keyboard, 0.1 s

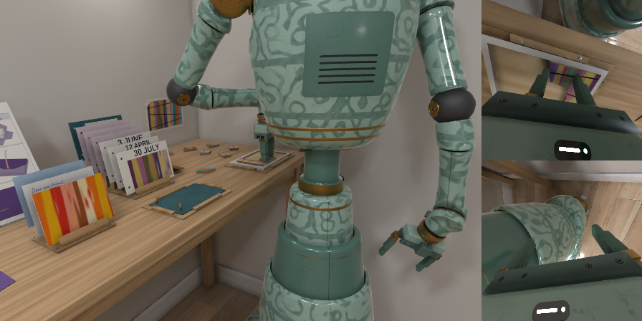R 473 571 857, -32 87 38, 91 39 -14, 110. L 87 309 1108, 0 100 0, -48 0 -88, 47. Base. Camera 1139, -1 28 96, 100 2 0

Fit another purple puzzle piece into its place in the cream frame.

L> z10
